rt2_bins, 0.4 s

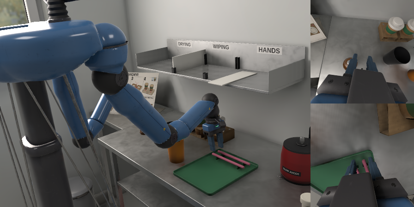R 612 -141 44, 3 -11 -99, 99 -11 4, 38. L 518 296 166, 70 -12 -71, -17 -99 0, 31. Base. Camera -349 -1077 724, 54 78 -31, 80 -59 -10

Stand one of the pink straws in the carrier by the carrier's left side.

0 131 118 138 120 142 147 168 128 128 128 128 128 128 171 128 128 128
